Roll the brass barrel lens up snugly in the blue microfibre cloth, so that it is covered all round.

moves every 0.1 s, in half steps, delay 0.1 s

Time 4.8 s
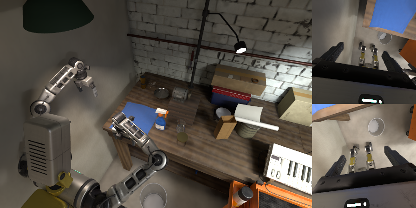C547 R458724382500600500593500462110e509681331 L397681444500600500592500462110e360656389

hold
R528498504505506498500 L521482491506506494500
R571496511511516497500 L554454477513514484500e501490489
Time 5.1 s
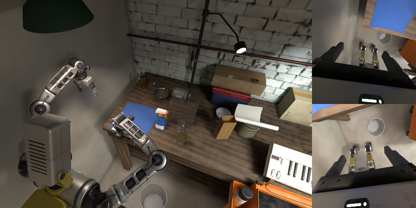C547 R460724382501600501592500461110e510682330 L398680444502600502592499460110e360655389

R603496512515522494500 L576434461516520479500e505488487
R610496512517524493500 L576430457517522477500e508484481
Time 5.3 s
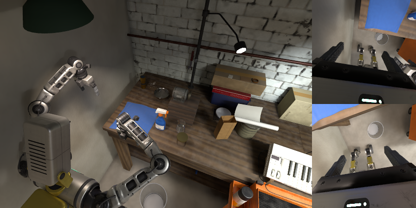C547 R471724383503600506588501453110e513683324 L406673439510599507588494454110e360654387

R607494508518524492500 L570432454517522477500
R606492501516524491500 L569432449516522479500
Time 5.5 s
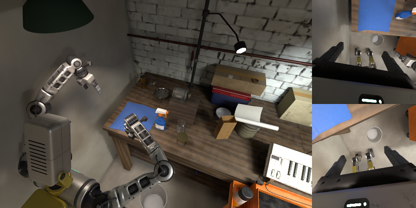C547 R482723384506599513584502446110e517685318 L414666434519597512584490446110e361652385

R609490493515524490500 L567432443514522478500
R610490487515524490500 L565434439514522478500
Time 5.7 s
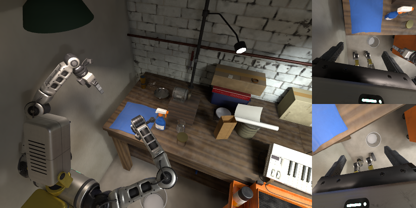C547 R494722383511598517579502438110e519687311 L421658428528595515578487439110e363650381

R606490480513522489500e515512438 L559434437513522480500
R603488474513522489500 L558434431513522480500
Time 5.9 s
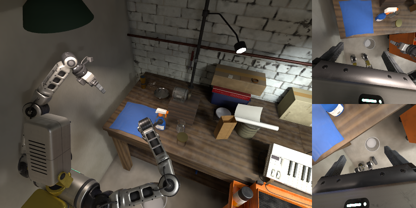C547 R503721382515597520575502434110e520689308 L426653423534592517573485434110e363648380

R602486467513522489500 L555438427513522480500
R601486461511522488500 L552440426510520481500
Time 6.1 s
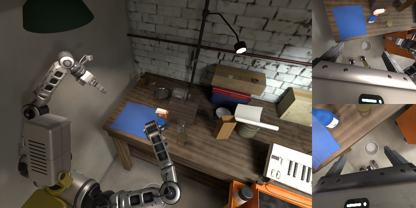C547 R514720379521595523569503428110e521690301 L432646415542589518566483427110e365647376

R598486457509522487500 L547440421510520481500
R597486450509522487500 L545440417510522481500e502486476
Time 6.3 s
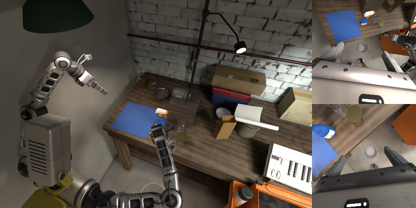C547 R524718374527593525563503423110e522692295 L437640407550585518560482422110e366645372

R592486443509522487500 L539444414510522481500e503486481
R590484439509522484500 L538446414510522482500e507490474
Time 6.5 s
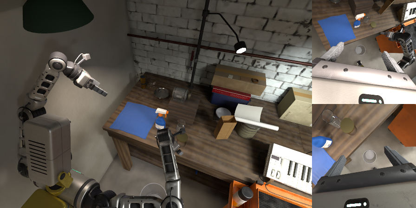C547 R535717368533591526557503418110e523695289 L442633398557580517551481416110e366643369

R587484436508522486500 L535448410510522482500e509490471
R583484431506520485500 L533450406510522482500e506490472
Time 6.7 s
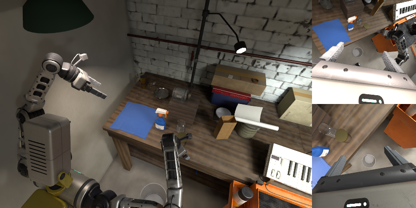C547 R547715360542587526548503413110e522699281 L446626386565575514541481411110e367641365

R577482425506520485500 L527452403509522484500e505490471
R574480422506520485500 L524454401509524484500e509490471
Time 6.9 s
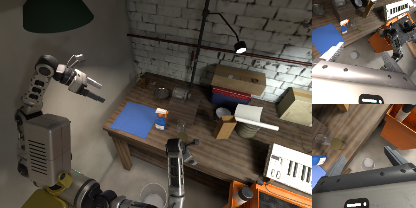C547 R555713352548584524542502409110e521701275 L449621376570570511533482407110e368640362

R570482417506520485500 L520458400507524483500
R566482415503520486500 L518460399506522485500
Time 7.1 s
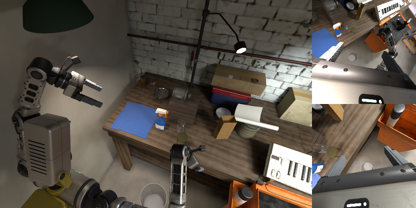C547 R563711343554581522535502407110e520705270 L451616365575566507523483404110e368639359

R561480412501520485500 L513462396505524487500
R557480408501522485500 L511466395505524487500
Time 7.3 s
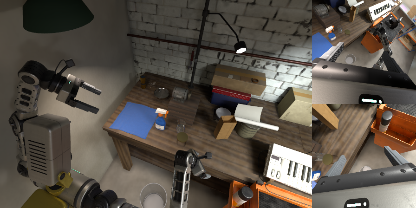C547 R567709336558579520530501405110e519706268 L452613356578563503517484403110e369639356

R551480405501520485500 L507468395505524487500
R550480404501520485500 L503470393505524487500e505496473
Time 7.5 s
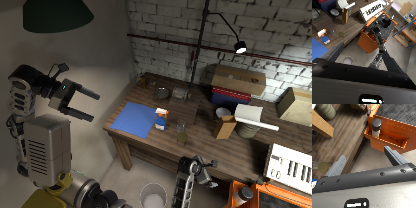C547 R575707323565574514521500402110e516710262 L453609342581558496505485401110e370638350

R536486429501516489500e488524480 L503480420503518490500e505498482
R517494468 L501492464e501500494
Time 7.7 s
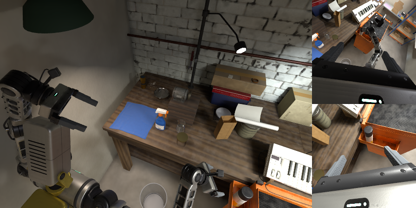C547 R579705314569571511515500401110e515712260 L453606332583555490497487401110e371638348

Le500502500
hold
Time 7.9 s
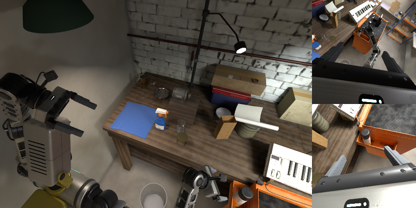C547 R579705313570571510514500401110e515713260 L453606332583554490497487401110e371637348

hold
R500500500
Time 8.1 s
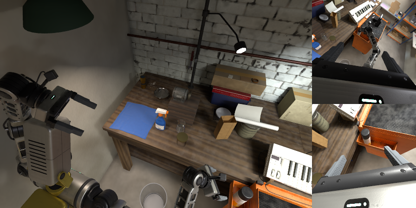C547 R579705313570571510514500401110e515713260 L453606332583554490496487401110e371638348

B500500502
B500500511
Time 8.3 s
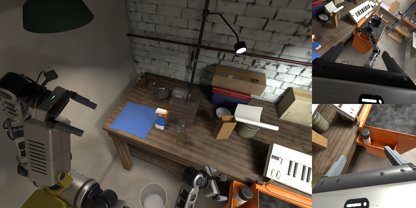C547 R579705314570571510514500401110e515713260 L453606332583554490497487401110e371638348

B500500528
R498500504 L499500502 B500500546
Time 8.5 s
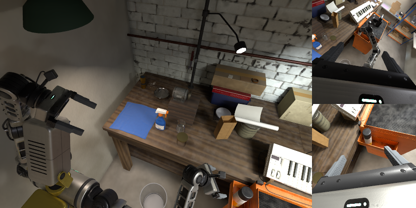C547 R579705320569571513518500402110e517713264 L452606334584554493500487401110e369638347

L498500504 B500500558
R500500504 B500500562
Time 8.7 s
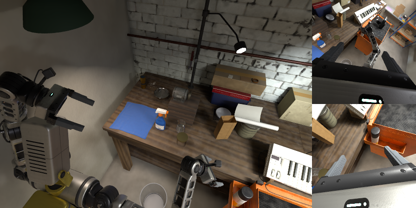C547 R577705337568571518526500404110e520713275 L450606339584554500509487401110e366638345

B500500560
B500500552
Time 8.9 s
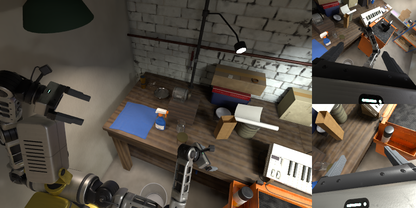C547 R573705354566571524535500406110e522713287 L446606344584554508518487402110e362638342

B500500538
R499500497 B500500519
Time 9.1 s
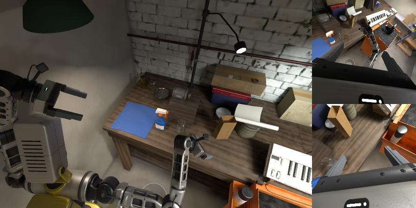C547 R569705365564571528541500409110e523713295 L443606347583554513524487404110e360638340

R500500496 B505500511
R503500495 B515500519
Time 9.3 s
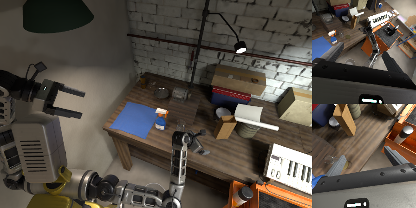C547 R569705367564571530542500409110e523713298 L443606348583554514525487404110e359638340

R501500503 B529501536
R499500511 B541502552
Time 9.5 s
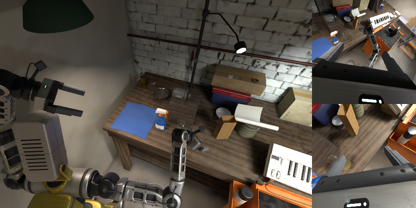C547 R567705375563571532545500411110e523713302 L442606352582554517528487405110e359638342

R497500510 B548503562
R497500505 B550503565
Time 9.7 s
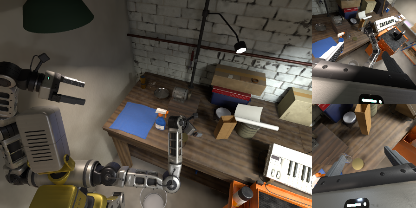C547 R559705407559571538555500416110e523713331 L437606371580555526539487409110e355638351

R497500501501500498500 B548503562
B541502554
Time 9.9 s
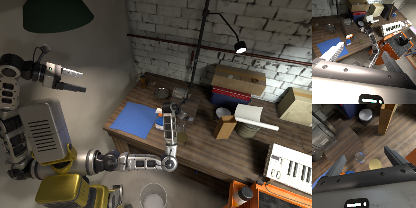C547 R551705428556571542561500420110e522713343 L432606382578554531545487412110e353638354

R502500496 B530501541
B517500524
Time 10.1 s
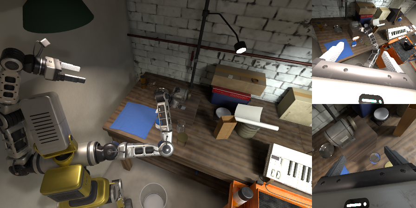C547 R540705452553571547567499426110e518713370 L426606396575554538553486416110e348638362

R505498491 B505500510
R505498491 B499500510
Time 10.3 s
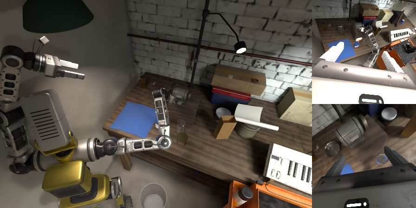C547 R538705455552571548569499427110e517713374 L424606398574554539554486417110e348638363

B499500522
R496500503 B500500537
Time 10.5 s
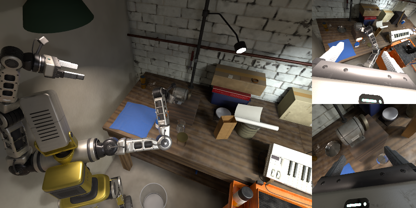C547 R536705458550570550571500429110e516713376 L424606397573554542556487418110e347638361

B500500550
R496500503 B500500560
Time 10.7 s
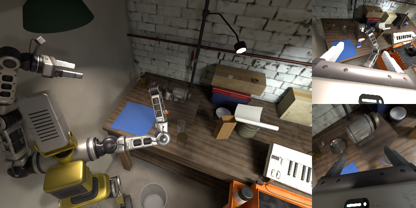C547 R526705469546571554576500435110e513713385 L419606400570554547562487423110e346638358

B501500567
R499500502 B501500572
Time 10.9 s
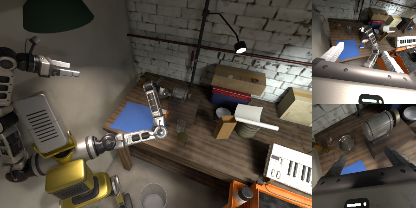C547 R513705481541570558582500442110e508713397 L413606402565554553569487429110e344638353

R498500504 B500500575
B500500576
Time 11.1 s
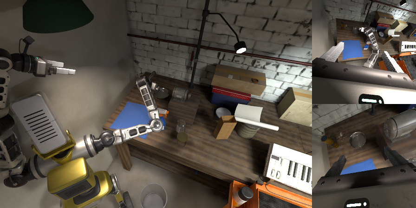C547 R496705494534571562588500452110e500713410 L406606404558554560577487438110e343638348

B500500575
B500500570
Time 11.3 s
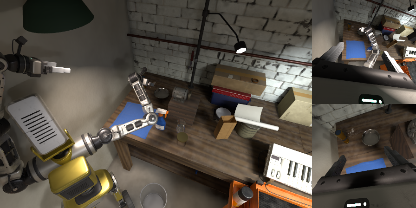C547 R477705505527570566593500462110e492713422 L398606405551554566584487447110e342638343

B500500563
R501500498 B500500554
